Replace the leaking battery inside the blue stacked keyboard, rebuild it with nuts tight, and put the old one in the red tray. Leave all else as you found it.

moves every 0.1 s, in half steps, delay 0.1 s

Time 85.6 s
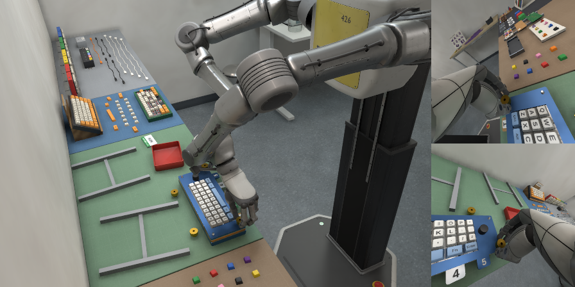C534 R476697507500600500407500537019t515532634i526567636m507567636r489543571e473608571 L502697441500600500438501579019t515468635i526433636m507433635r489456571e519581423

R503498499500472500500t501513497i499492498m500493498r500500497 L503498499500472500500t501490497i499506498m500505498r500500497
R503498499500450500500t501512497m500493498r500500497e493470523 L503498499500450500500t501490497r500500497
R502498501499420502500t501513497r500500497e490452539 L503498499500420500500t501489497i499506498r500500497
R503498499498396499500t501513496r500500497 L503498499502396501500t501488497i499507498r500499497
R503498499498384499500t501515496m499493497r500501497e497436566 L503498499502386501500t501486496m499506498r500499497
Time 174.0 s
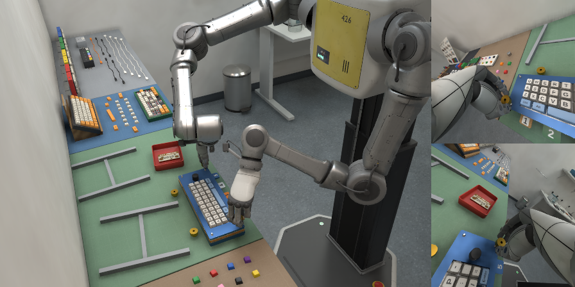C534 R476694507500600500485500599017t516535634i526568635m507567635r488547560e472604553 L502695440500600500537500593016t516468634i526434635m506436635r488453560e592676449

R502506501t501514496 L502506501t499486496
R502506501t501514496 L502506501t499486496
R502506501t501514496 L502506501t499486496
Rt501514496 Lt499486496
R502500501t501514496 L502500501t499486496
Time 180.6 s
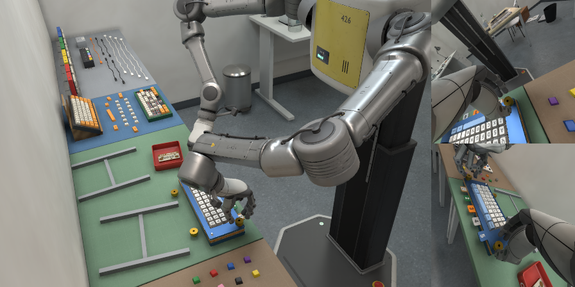C534 R476694507499600500459500409030t515528634i526574636m507574635r489543571e472586594 L501694441500600499419500442030t515472634i526426635m507426635r489456571e545604391

R501498503501382498500 L503500499502382501500
R501498503501384498500 L503500497501384503500
R500498500501388498500 L503500497501388503500e577484450
R500498500501398498500 L505498498501398503500
R500498500501408498500 L506498502503408503500e574526472
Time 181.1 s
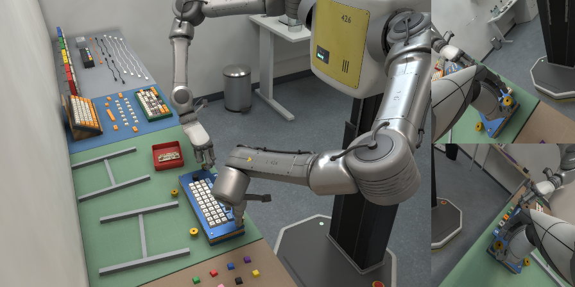C534 R476694507499600500556500417030t515528634i526574636m507574635r489543571e471587589 L501694440501600498508498400030t515472634i526426635m507426635r489456571e565602376

R500498500501410498500 L506498507503412503500e604592484
R503498499503406499500 L506500507501406503500e615632504
R503498497502398501500 L505500504500400504500e607644529
R503498499502392501500 L503498503500392504500
R500498500502388501500 L502498501498386504500
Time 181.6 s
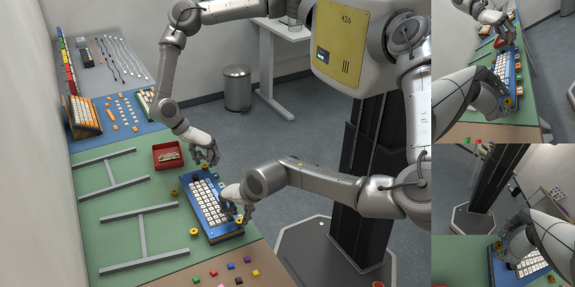C534 R476694507500600499599500488030t515528634i526574636m507574635r489543571e468588569 L501694441502600500579498438030t515472634i526426635m507426635r489456571e588622374

R500498500502384501500e510488385 L500498500498382504500
R501500498504382502500 L501498503497380503500
R501498498504382502500 L501498503497382503500
R503498499502384501500 L503500503496382500500e460596628
R502498501502384501500 L502498505496382500500
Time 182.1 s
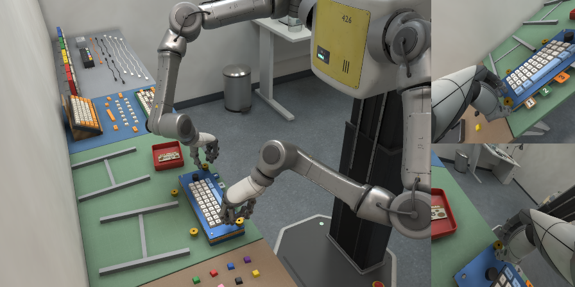C534 R476694507500600499563500578030t515528634i526574636m507574635r489543571e471584544 L501694440500600502594499535030t515472634i526426635m507426635r489456571e597655398

R502502501502392501500e515480452 L502500505496392498500
R502512501502420501500 L501512507496420498500e456536596
R502522501501450503500 L502520505496450498500e471520560
R504518500501476503500 L501516503496476498500
hold
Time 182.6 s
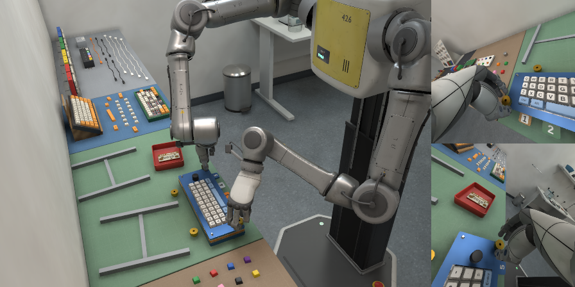C534 R476697507501600500489500599030t515528634i526574636m507574635r489543571e474580532 L501697440500600501540499592030t515472634i526426635m507426635r489456571e588668424

R503498499500500500500
hold
hold
hold
hold
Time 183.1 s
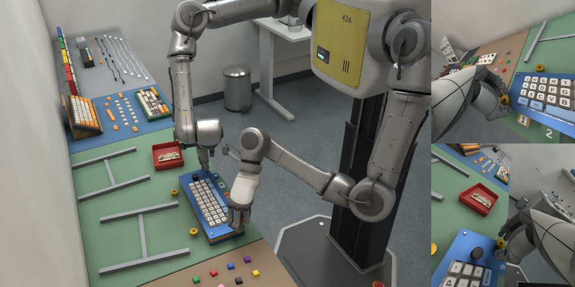C534 R476697507500600500486500599030t515528634i526574636m507574635r489543571e474580532 L501697440500600500537500593030t515472634i526426635m507426635r489456571e587668425

R502500501
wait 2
Rt500501500i500499500m500499500 L502498501499502502500t500499500i500501500
R502498501500502500500t501504500i500495500m500496500 Lt501496500i500504500m500504500
Rt501505500i500494500m500495500 L502498501500502500500t501495500i500505500m500505500
R502498501500502500500t501504500i500494500m500495500 L502498501500502500500t501496500i500505500m500505500
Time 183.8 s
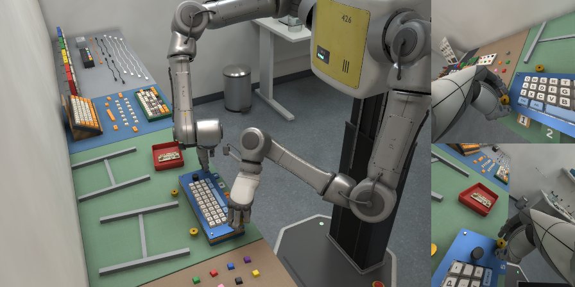C534 R476697507500600500486500599025t515530634i526571636m507571635r489543571e474581532 L501697440500600500538500593025t515470634i526428635m507428635r489456571e587668425

R501500503500502500500t501504500i500494500m500495500 L502498501500504500500t500501500i500505500m500505500
R501500503500504500500t500499500i500494500m500495500 Li500505500m500505500
Rt500501500i500498500m500499500 L502498501500502500500i500506500m500505500
R502498501500504500500t501507498i499497499m500498499r500500499 L501498503500502500500t500497499i499502499m500501499
R502498501500506500500t501514497i499495498m500496498r500500497 L501500503500506500500t501491498i499503498m500503498r500500498
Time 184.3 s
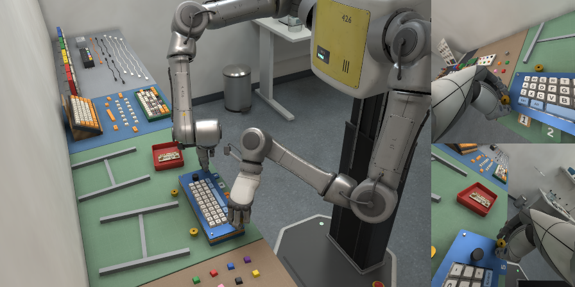C534 R476697507500600500489500599019t515531635i526566636m507567636r489543571e474581532 L501697440500600500540500592019t515470634i526435636m507434636r489456571e587668424

R502500501500510500500t502516495i498493497m499494497 L501500503500512500500t501486496i498506497m500505497r500500497
R502498501499528502500t501514496r500500497 L502498501500528500500t501486497i499507498m500506498r500500497
R501498503499550502500t501515496i498491497m499493497r500500497 L502498501500550500500t501487497m500506498r500500497
R501498503500580500500t501514496r500500497 L502498501502580501500t501487497r500500497e536458402
R502498501498604499500t501515496r500500497 L502498501502604501500t501487497r500500497
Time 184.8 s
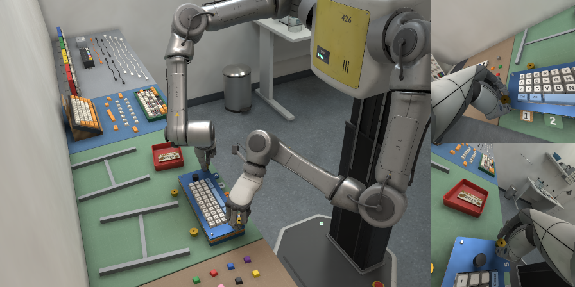C534 R476697507500600500515500599017t516533634i525566636m506566635r489543566e473583534 L501697440500600500563500578017t516468634i526435635m507434635r489456567e590666418

R502498501498616499500t501515496r500501497 L502498501502616501500t501487496r500499497e538416366
R501498503498618499500t501515496r500501497 L502498501502618501500t501487496r500499497
R501498503498616499500t501515496 L502498501502618501500t500486496r500499497e505384383
R501498503498616499500t501515496r500501498 L503498503502618501500t500487496r500499497
R501498503498616499500t501515496 L503498503503618499500t500487496
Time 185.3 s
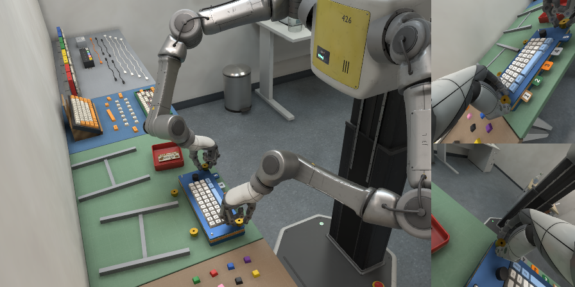C534 R476697507500600501592500539016t516533634i526566636m506566635r489545562e470592553 L501698440500600499599499488017t516468634i526435635m507435635r489455562e597645387

R501500503498614499500t501515496r500501499e500508606 L503500503504616500500t500487496r500499498
R501498503498602499500t501515496r500501499 L502498501504602500500t500487496
R501498503497588501500t500515496 L503498499503588499500t500486496i499505498
R504498502497580501500t500515496 L502498496501578498500t500486496
R504498502497578501500t500515496 L502498496501578498500t500487497e407430520
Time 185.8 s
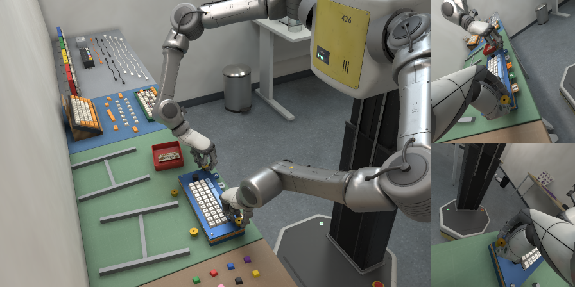C534 R476698507500600501587500451016t516533634i526566636m506566635r489546560e470594577 L501698440499600499551500414016t516468634i526435635m507435635r489454560e578609372

R502498501497578501500t500515495 L501498498501580498500t500487497
R502498501497582501500t500515495 L501498503501586498500t499489497i498508498
R503498499499596502500t500514496 L501498503499598497500t499489497
R503498499499608502500t500514496 L501498503499610497500t499489497
R503498499497616501500t500515495 L501498503499616497500t499488497e411516569
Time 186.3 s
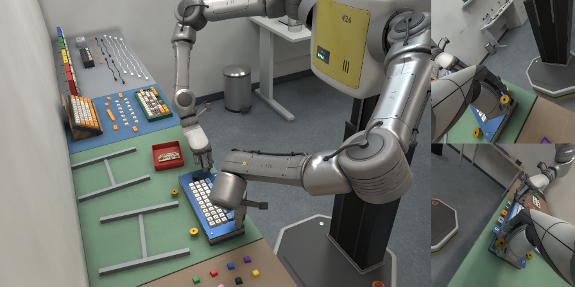C534 R476698507501600501528501404016t516533634i526566636m506566635r489546560e473591593 L501698440499600500477500403017t516467634i526434635m507434635r489454560e560603379

R503498497497616501500t500515495m501494498 L502498501499618497500t499488496
R502498496499616502500t500515496e493502475 L500498500498620499500t499488497
R503498499501616503500t500516496i499493498m500495499 L500498500498620499500t499488497
R504498502501616503500t500517495m500497499 L501498503496620498500t499488497e434494570
R504498500501616503500t500517495m500496498 L501498503496618498500t499488496
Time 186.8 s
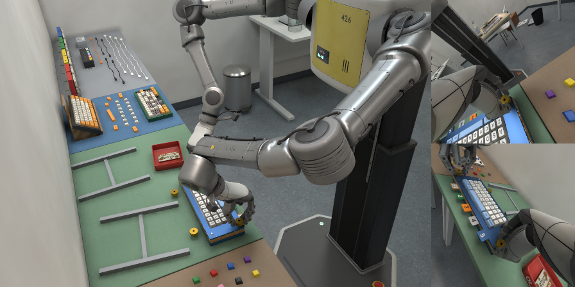C534 R475698507501600499431501427017t516532634i526565636m507565635r489546560e472589591 L501698440499600502404500471017t516467634i526434636m507434635r489454560e542605395

R503498499502616501500t500516495m500495498e502572438 L500498500496618500500t499487496e455486551
R503498499502616501500t500516496e506574429 L502498501497618501500t499488496
R503498497504616502500t500516496e507568425 L502498501497618501500t499488497
R503500497504606502500t500516496 L501498503497608501500t499488497i499507498
R503500497504566502500t500516495 L501498503497568501500t499487497
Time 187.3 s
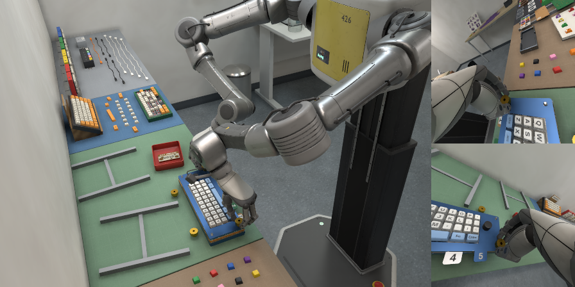C534 R476698507501600499402501522017t516533635i526565636m507566635r489546560e472605577 L501698440500600501426499567017t516467634i526434635m507434635r489454560e532601405

R503498499t500516495 Lt499487496
Rt500515495 Lt499487496
R503498499499500502500t500515495 Lt498488496
Rt500515495 Lt498488496
Rt500515495 Lt498488496
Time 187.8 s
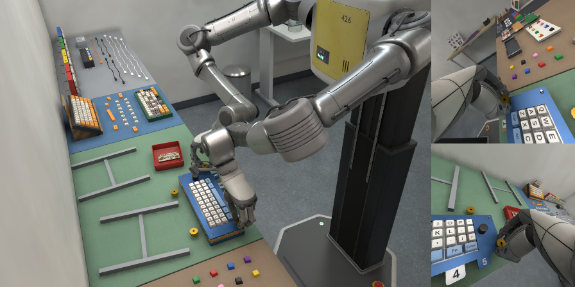C534 R476698507500600500408500540017t516533634i526566636m507566635r489546560e474611573 L501698440500600500441500581016t516467634i526434636m507434635r489454560e531599405

Rt500515495m499494497 Lt498488497
Rt500515495 Lt498488497
R501498498t500515496 Lt498488497
Rt499515496i498492497 Lt498488496
Rt499515496 Lt498488496
Rt499515496m500494498 Lt498488496
Rt499515496 Lt498488497
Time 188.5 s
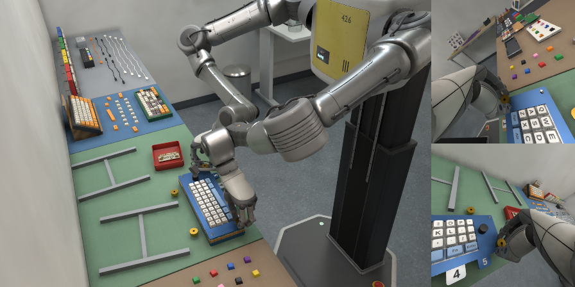C534 R476698507500600500408500540017t516533634i526566636m507566635r489546560e474611573 L501698440500600500441500581017t516467634i526434636m507434635r489454560e531599406

Rt499514496i499492498 Lt498489497i499507498
Rt500507498i500496499m500497499 Lt499495499i499503499m500503499
R501498498500498500500t500499500i499500500m500500499 L502498501500498500500t500500499i499500500m500500501
R501496498500496500500i499501500m500501500 L502496501500496500500t500501500i500499500m500499500
R503494499500494500500 L502494501500494500500
R503488499500484500500t500500499i500501500m500501500e494480504 L502488501500484500500t500501500i500499500m500499499
R503480499500470500500t500499500i500502500m500501500e490466513 L502480501500470500500t500501500i500499500m500499500
R502480501500442500500t499495500i500506500m500506500r500500501e488452530 L503480499500442500500t499504500i500495500m500495500r500501501
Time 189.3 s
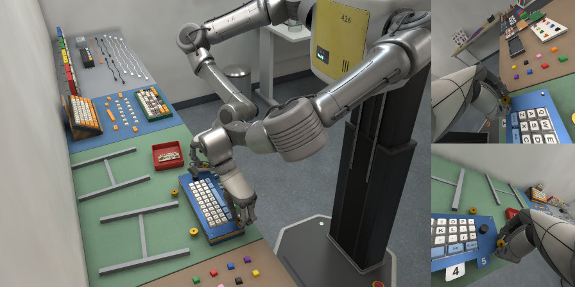C534 R475696507500600500405500532021t515531634i525568636m507569635r489546560e473610573 L501696441500600500434500575021t515469634i526432636m507431636r489454560e531599405

R501488503500412500500t499496500r500498505e489442552 L503490499500412500500i500494499m500494499r500502505
R502496501500392500500r500497507e492434566 L503496499500392500500m500496499r500503507
R502498501498384499500m500501500r500498507 L500498500500384500500i499498500m500499500r500502507
R504498502498382499500r500500506e504434569 L503500499502382501500r500500506e533514462
R504498502498382499500r500500504 L503500497502384501500
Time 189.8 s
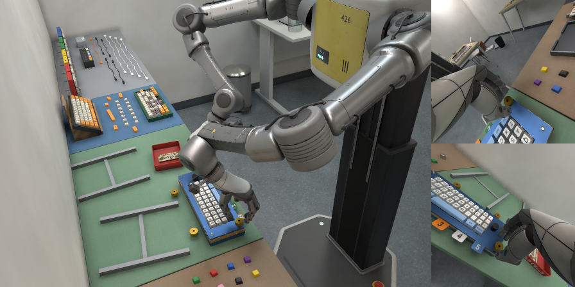C534 R475694507500600501413500452030t515527634i525573636m507574636r489543568e471596585 L501694441500600499400500502030t515473634i526426635m507426635r489457568e535602401

R504496502498382499500e506448544 L503498497502384501500i500501500
R503498503498384499500 L503500497503384499500r500500501
R501498503499382497500 L503500497502382501500e572498435
R501500503501384498500 L503500497502384501500
R498498504501384498500 L503498499502384501500
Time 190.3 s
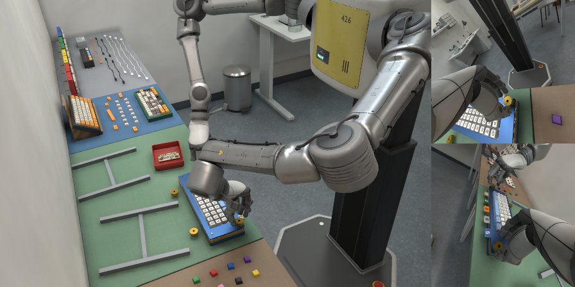C534 R476694506499600500497500400031t515527634i525573636m507574636r489543571e472585595 L501694440500600499447499415030t515473634i525426636m507426635r489456571e549603386

R501498503501384498500 L503500497501382503500e579484444
R500496500501392498500 L503500497501390503500
R501498498501404498500 L504498500503404503500e559490466
R500498500501412498500 L507498505503414503500e580542473
R500498500501412498500 L508498508503414503500e607604486
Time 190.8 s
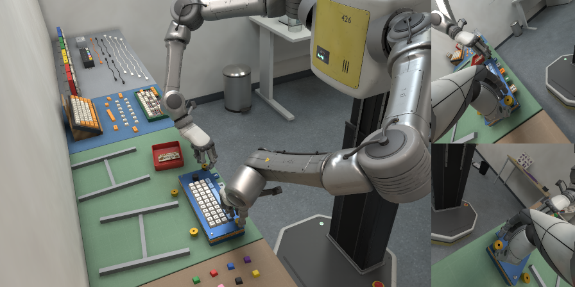C534 R476694507500600499579500439031t515527634i525573636m507574636r489543571e470588584 L501694440501600499537499407030t515473634i525426636m507426635r489456571e567598374

R503498499503408499500 L507498505501408503500e617638505
R503498497502402501500 L504500500498400504500
R503498499502394501500 L502500501498392504500
R500498500502386501500 L502498501498386504500
R500498500502384501500 L501498503498382504500
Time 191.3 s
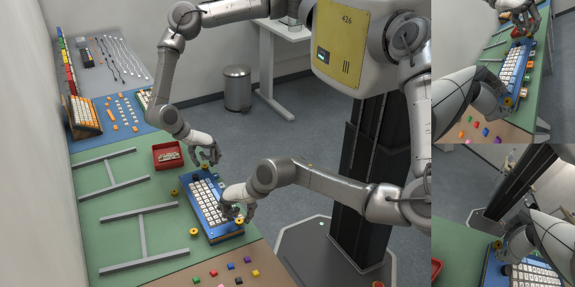C534 R476694507500600499598500521031t515527634i525573636m507574636r489543571e469588562 L501694440502600501595498468030t515473634i525426636m507426635r489456571e592629377

R500500500502384501500 L501498503497382503500
R503500499502384501500e518474404 L501500503497382503500e479608619
R503498499502384501500 L501498503497382501500
R503498499502382501500 L503498503496384500500
R502504501502396501500 L504504506496398498500e445558622
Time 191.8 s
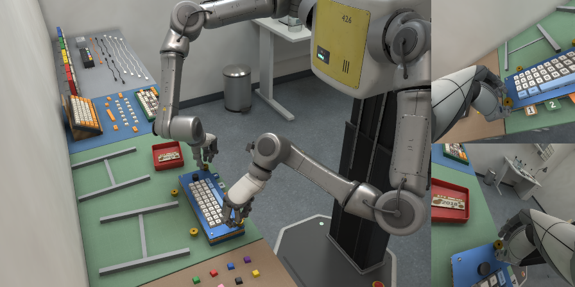C534 R476694507501600499533501594031t515527634i525573636m507574636r489543571e472583539 L501694440500600502576499565030t515473634i525426636m507426635r489456571e594659403

R502516501502424501500e513500464 L504516506496424498500
R503520499501456503500e505522487 L503520503496456498500
R503512499 L501512503496480498500
R504502500500496500500 L501502503
R504500502500500500500
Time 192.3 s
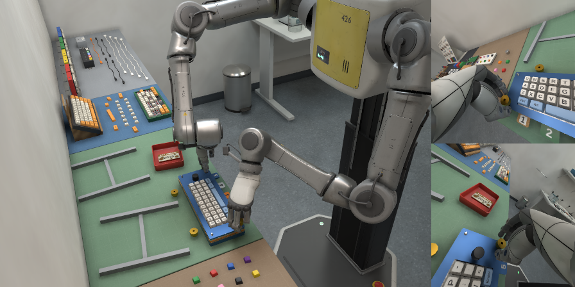C534 R475697507500600500486500599031t515527634i525573636m507574636r489543571e474581532 L501698440500600501537499593030t515473634i525426636m507426635r489456571e587668423

hold
Rt500503501i500495500m500496500 Lt500498500i500504500m500503500
R502498501500502500500t501504501i500493500m500495500 L502498501500502500500t501496501i500505500m500505500
R501498503t501505500i500493500m500495500 Li500506500m500505500
R503498503500502500500t501506500i500493500m500494500 L502498501500502500500t501496500i500506500m500505500
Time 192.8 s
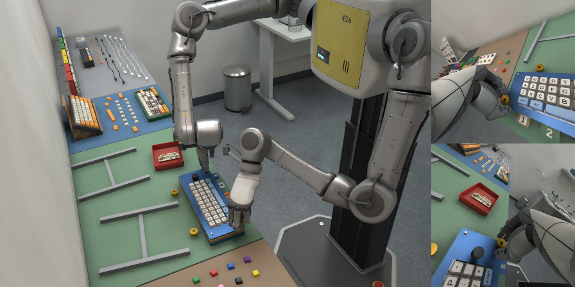C534 R476698507500600500486500599023t515530635i525568636m507570636r489543571e474581532 L501698440500600500538500593023t515470634i525431636m507430635r489456571e586668423

R504498502500502500500t501506500i500498499m500495500 L502498501500502500500t501495500i500506500m500505500
R502498501500504500500t500501500m500494500 L502498501500504500500t500499500i500501500m500505500
Rt501506498i499493498m500498498 Lt500496499i500503499m500501499
Rt501511497i499490498m500495497r500501497 L501500503499502502500t501490497i499505498m500503498r500500498
R502498501500504500500t501513496r500500497 L501500503499504502500t501488497i499506498m500504498r500500497
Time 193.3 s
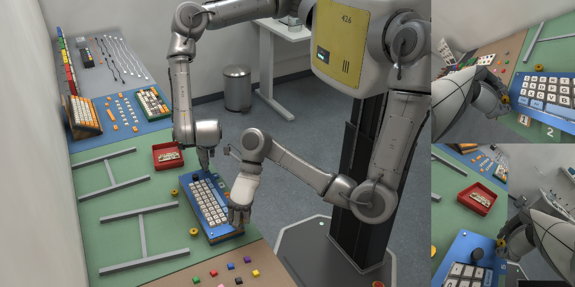C534 R476698507500600500488500599018t515532635i526566636m507566636r489543571e474582533 L501698440500600500540500592018t515468635i526434636m507433636r489456571e587667422

R502498501500508500500t501512497r500500497 L502498501500508500500t501490497r500500497
R502498501500518500500t501512497r500500497 L502498501500518500500t501490497i499506498r500500497
R502498501499536502500t501511497r500500497 L500498500500536500500t501490497r500500497
R502500501499562502500 L500498500500562500500t501489497r500500497e527468424
R502500501498590499500t501512497r500501497 L502498501500590500500t501488497i499506498m499505498r500499497
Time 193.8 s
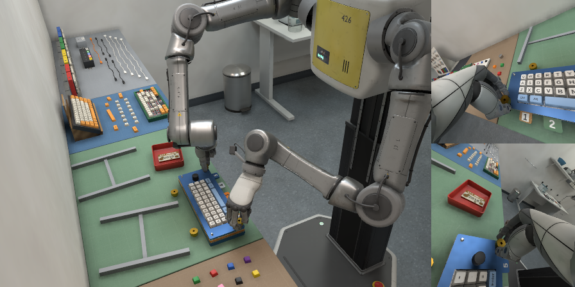C534 R476698507500600500507500600017t516533635i527565636m507566635r489544566e474583534 L501698440500600500556500583017t516468634i526435635m507434635r489456566e589666418

R502498501498608499500 L502498501502610501500t501487496i499507498r500499497e539424373
R502500501498616499500t501514496i498491497m500494497r500501497 L502498501502618501500t501485496m500506497r500499497
R502500501498616499500t502515496i498490497r500501497 L502498501502618501500t501485496
R501498503498616499500t502516495m499493497 L502498501502618501500t501485496m500505498r500499498e493378391
R501498503498616499500t502516496m499494498r500501499 L501498503503618499500t501486496
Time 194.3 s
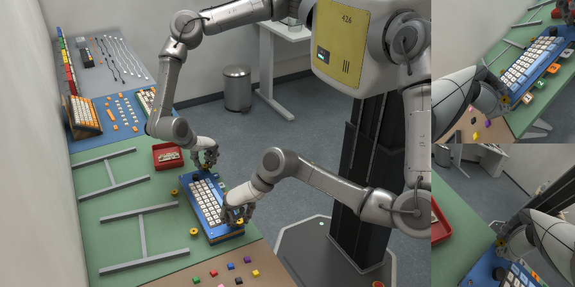C534 R476698507500600500587500550016t516533635i527565636m507566635r489545561e470592551 L501698440500600499600500500016t516467634i526435635m507434635r489455561e597647390

R501500503498616499500t502516496e497512602 L503498503503618499500t501486496r500498499
R501498503498608499500t502516496 L502498501504610500500t501486496
R501498503498592499500t502516495 L502496501504592500500t501485496
R501498503497578501500 L502496501503578499500t501486496
R503500503497570501500 L501498498501570498500t501485496e387390516
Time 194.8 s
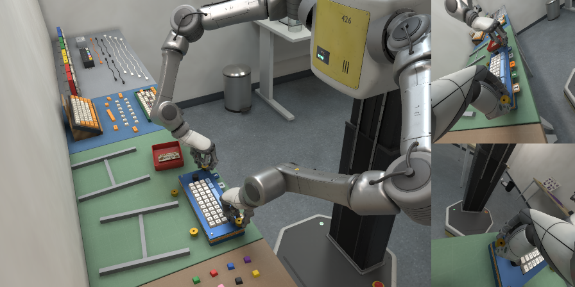C534 R476698507501600501592500460016t516533635i527565636m506566635r489546561e470595575 L501698440499600499560500420016t516467634i526435635m506434635r489453560e580612372

R504498502497570501500 L499498497499572497500t501486496e417442524
R504498502497574501500 L500498500499574497500t501486496i498508497e447502528
R504500502499578502500 L501498503501580498500t500488497i498510497
R504500500499590502500 L502498501501594498500t500487496i498509497
R504500500499604502500 L502498501501608498500t501487496e423524557
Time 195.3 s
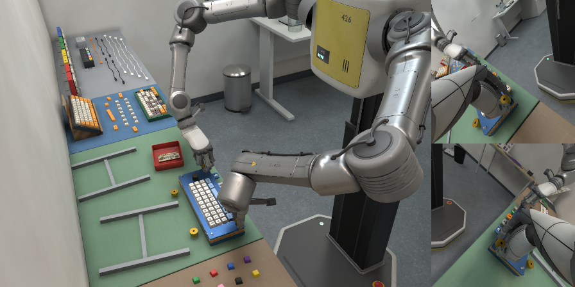C534 R475698507500600501547500412016t516533634i527565636m506566635r489546561e472593591 L501698440499600500498500400016t516467634i526434636m507434635r489453560e563601376

R504498500497614501500 L501498503499616497500t500487496
R505498498497616501500 L499498502499620497500t500487496
R503498497499616502500e491496468 L499498502498620499500t501486496e416506578
R503498497501616503500 L502498501498618499500t500487496
R504498502502616501500 L502496501496618498500t500487496e434494570
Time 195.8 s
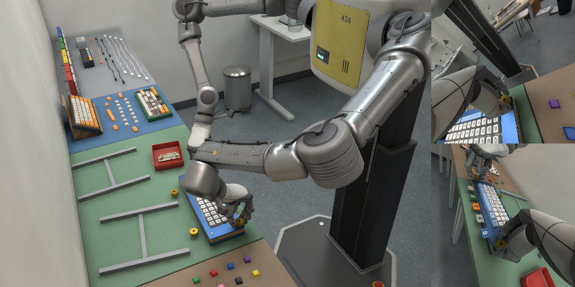C534 R475698507501600499449500414016t515531635i527563636m506564635r489546561e472586591 L501698440499600501413500450016t516467634i526434635m507434635r489453560e545605391

R506498500502616501500 L501498503496618498500t500486496e440488566
R504498500504616502500 L501498503496620500500t500486496e449474557
R505498498503616503500 L502498501497620501500t500486496
R505498498503616503500e508574428 L502498501497620501500t500486496e472478532
R505498498504608502500 L501498503497612501500t500486496
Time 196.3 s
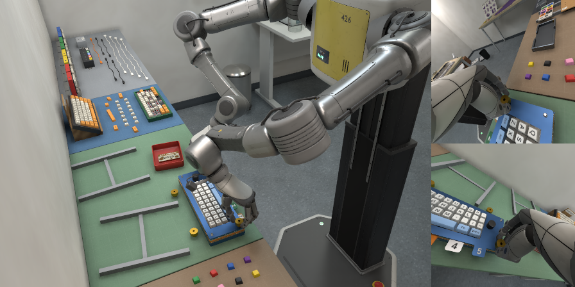C534 R475698507501600498400501500016t515532635i527564636m506565635r489546561e472600580 L501698440500600501413499549016t516467634i526435635m507434635r489453560e532600404

R505498498504570502500 L501496503497572501500t500486496
R505498498504528502500 L501496503498530499500t500486497
Rt503515496m500497499 Lt500486496
Ri497491497 Lt500486496
Rt502511497i498493498m500497499 Lt500490497i499506498m500505498
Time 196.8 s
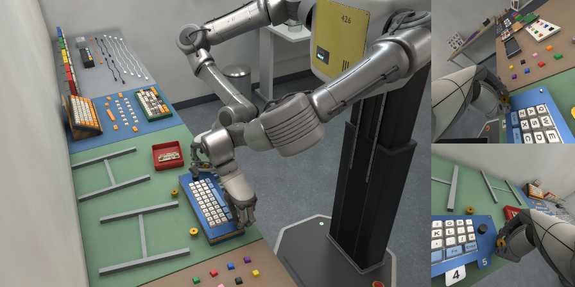C534 R476698507500600500409500541016t516532634i527564636m506565635r489546561e473610572 L501698440501600500441500581016t516467634i526434635m507434635r489453560e529597407

R503498499500498500500t501504499i499497499m500499499 L502498501499498502500t500497499i500502499m500502499
R503498499500496500500t500499500i501500500m500500499 L502498501499496502500t500501500i499500500m500500499
R503496499500494500500m500500499 L502496501500494500500i499500500m500499500
R503492499500490500500t500499500i500501500m500501500 L502492501500490500500t500501500i500499500
R503484499500478500500t500499500e492474508 L502484501500478500500t500501500m500499500
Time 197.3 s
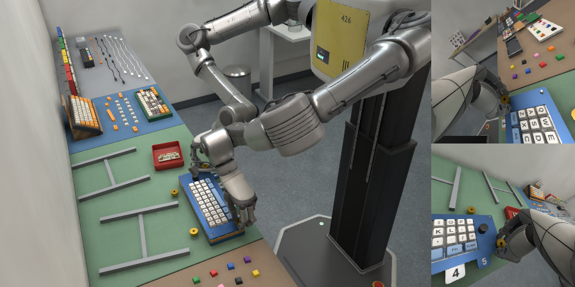C534 R476698507500600500407500538019t515531635i528566637m506567635r489546561e473610572 L501698440500600500439500579020t515468634i526432636m507432635r489453560e529597407

R503478499500462500500t500497500i499503499m500503500e489460517 L503478499500462500500t500503500i500498500m500498500
R502484501500430500500t499494500i499507499m500507500r500499503e489448537 L503482499500432500500t499505500i500494500m500494500r500502503
R502494501500402500500t499496500i499508499m500506500r500499506e491440559 L502492501500402500500t499503500m500495500r500503507
R502496501498388499500t500499500i499505500r500499506e496434568 L500498500502386501500i500497500r500503507
R502498501498384499500r500499506 L503500499502384501500r500501506
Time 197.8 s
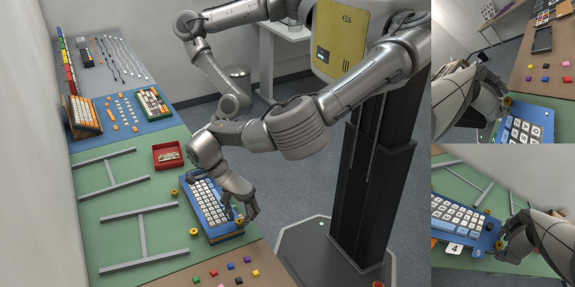C534 R476695507500600501402500482032t514526635i526574635m506574635r489545565e471600579 L501694441500600500406500534030t515472634i526426636m507426635r489456565e531598404

R502498501498382499500t500501500r500499505e504438564 L503498499502384501500r500500504e537510457
R502498501498382499500i500499500 L503500499503384499500r500500503
R502496501498382499500t500501500e506454539 L503498497503382499500
R503498503498384499500 L503500497502382501500
R500498504501384498500 L503500497502384501500e572496435
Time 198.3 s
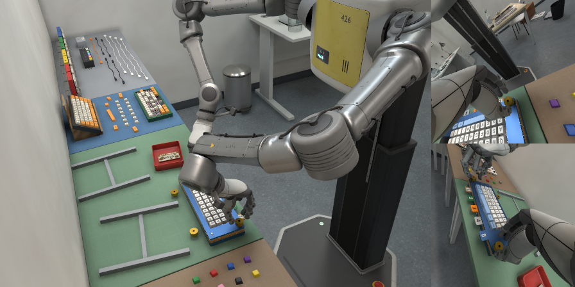C534 R476695507499600500465500406031t515527635i526574636m506574635r489544571e472585592 L501694441500600499423500437030t515472634i526426636m507426635r489456571e542600392

R500498504501384498500 L503500497502384501500
R498498504501384498500 L503498499502384501500e574480442
R499498502499388497500 L504500500501386503500
R500498500499406497500 L503498499501404503500e540456467
R501498498501426498500 L504498500503426503500
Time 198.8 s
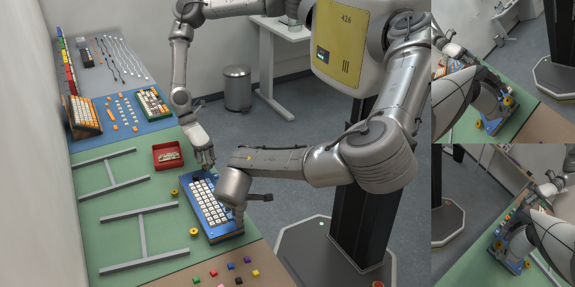C534 R476695507499600499560500420030t515528635i526574636m506574635r489544571e472588591 L501695440501600499512499401030t515472634i526426636m507426635r489456571e560596377

R501498498503436499500 L504498502501438503500e536500480
R501498498503436499500 L506498507502438501500e578566474
R501498498500430500500 L508500508501430503500
R502496496500422500500 L507500503500422504500
R503498497502412501500 L506500502500412504500
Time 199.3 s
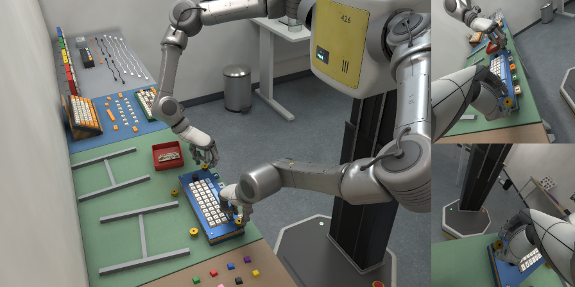C534 R476695507500600499595500469030t515528635i526574636m506574635r489544571e469590577 L501695441502600500566498425030t515472634i526426636m507426635r489456571e575602371

R501498498502398501500 L502498501498398504500
R500500500502388501500e505492383 L500500500498386504500
R501498498502384501500 L500498500498382504500
R503498499502384501500 L501498503498382504500e502622594
R503498499502384501500 L503498503497382501500
